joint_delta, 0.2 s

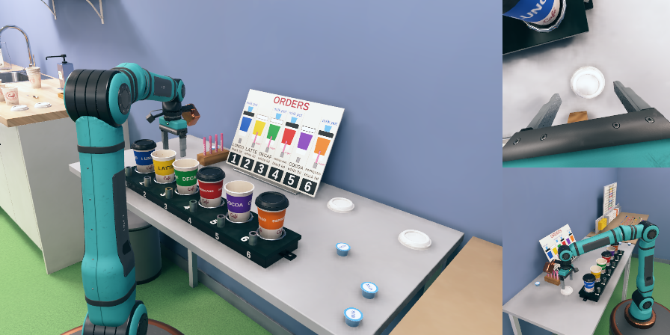R joints -62 1 103 0 76 38, 347 530 70, -1 0 -100, -39 92 0, 98. Base. Camera 60 -871 572, 37 85 -37, 92 -39 2

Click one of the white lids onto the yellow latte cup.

R502509513499476498500 B500500500
